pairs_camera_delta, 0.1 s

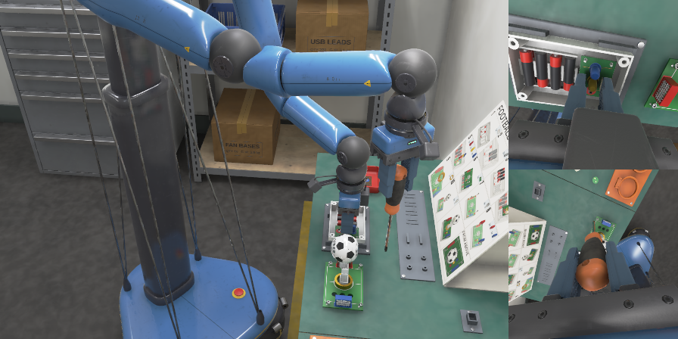R 254 28 1052, 3 80 59, -91 27 -32, 33. L 233 139 1475, 3 80 60, -16 60 -78, 21. Base. Camera 1045, -3 -80 -60

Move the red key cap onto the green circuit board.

R: position x=+0 y=+0 z=+0 grip=-33 | L: position x=+0 y=-6 z=-3 | base forward=+0 left=+0 turn_left=+0.0
